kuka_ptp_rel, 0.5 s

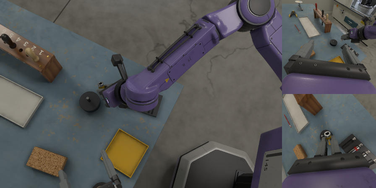R joints 113 34 70 99 46 83 83, 627 -128 961, 61 -9 -79, -50 -81 -29, 17. L joints 155 41 29 117 22 -3 106, 575 95 1082, 65 -65 -40, -71 -70 -2, 94. Torso joints 663. Camera 444 73 1700, 9 -29 -95, -95 -32 0

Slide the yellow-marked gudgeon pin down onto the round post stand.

R: PTP_REL {A1 1.23, A2 -1.94, A3 -5.54, A4 2.76, A5 -14.20, A6 -6.16, A7 -0.93}
R: GRIP(0.1)
